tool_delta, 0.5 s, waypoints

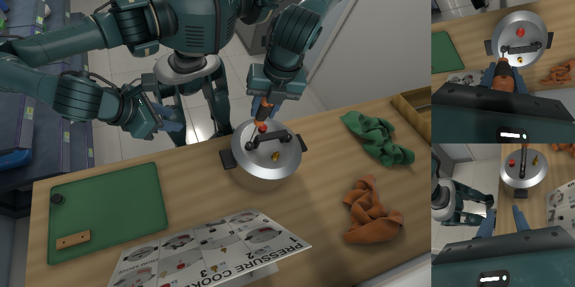R -73 424 317, 60 71 37, 52 1 -85, 39. L 144 407 340, 0 100 0, 100 0 -7, 33. Base. Camera 1552, 6 86 51, 100 -7 0

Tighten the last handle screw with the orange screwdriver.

R500500500500500500500 L499499499500500368468 B500500500
